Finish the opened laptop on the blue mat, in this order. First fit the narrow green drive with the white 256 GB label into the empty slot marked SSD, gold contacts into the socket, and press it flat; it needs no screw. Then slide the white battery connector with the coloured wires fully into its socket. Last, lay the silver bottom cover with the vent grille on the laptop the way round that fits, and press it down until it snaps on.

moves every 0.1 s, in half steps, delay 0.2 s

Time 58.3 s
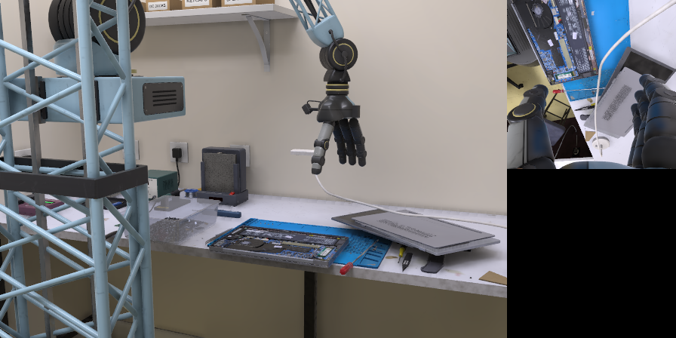C510 R558555600499600500565501576152t500409676i530591678m500590678r470591678e490391583

R607520511500520500500
R607524519500520500500
R603528530500518500500e548584520
R599532537500516500500
R596534544498516500500
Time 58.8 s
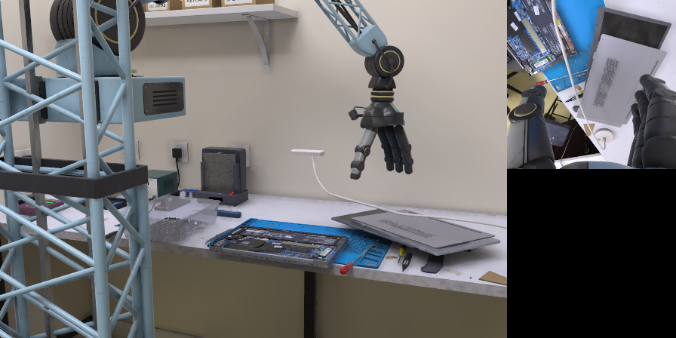C510 R584559601498600499577502563152t500408676i530591678m500590678r470591678e504408586

R593536547498514500500
R584544545500512500500
R572552537500512502500
R548560524500508502500
R523568513500504500500
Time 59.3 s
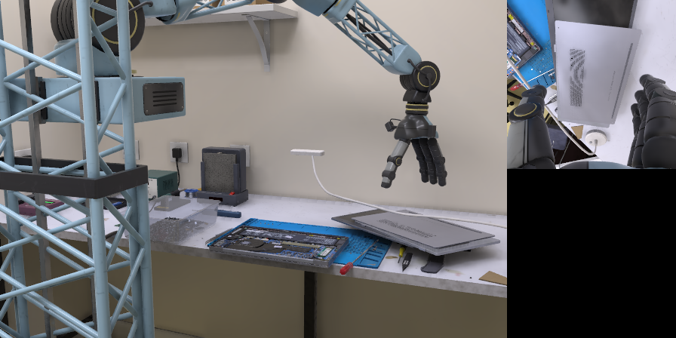C510 R610570612495600497586506551152t500408676i530591678m500590678r470591678e518436590

R508568506
R501566504502500500500
R500554500
R500538498500500500500
R500518500
